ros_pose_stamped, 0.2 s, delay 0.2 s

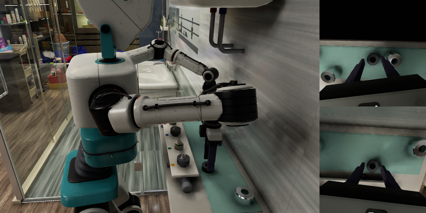R 407 -128 37, 0 0 -100, -26 -96 0, 63. L 535 169 38, 0 0 -100, 0 -100 0, 63. Base. Camera 40 -802 614, 22 88 -41, 97 -25 -1
right_pose: {position: {x: 0.4070, y: -0.1278, z: 0.0373}, orientation: {x: -0.991, y: 0.134, z: 0.001, w: 0.002}}
right_gripper: {position: 0.0629}
left_pose: {position: {x: 0.5346, y: 0.1685, z: 0.0376}, orientation: {x: -1.000, y: 0.002, z: 0.001, w: 0.000}}
left_gripper: {position: 0.0628}
base: {forward: 0.0000, left: 0.0000, turn_left: 0.000}

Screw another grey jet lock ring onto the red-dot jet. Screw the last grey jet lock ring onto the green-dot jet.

right_pose: {position: {x: 0.4069, y: -0.1280, z: 0.0183}, orientation: {x: -0.991, y: 0.134, z: 0.000, w: 0.002}}
left_pose: {position: {x: 0.5347, y: 0.1685, z: 0.0186}, orientation: {x: -1.000, y: 0.002, z: 0.000, w: 0.000}}
base: {forward: -0.0002, left: 0.0000, turn_left: 0.000}
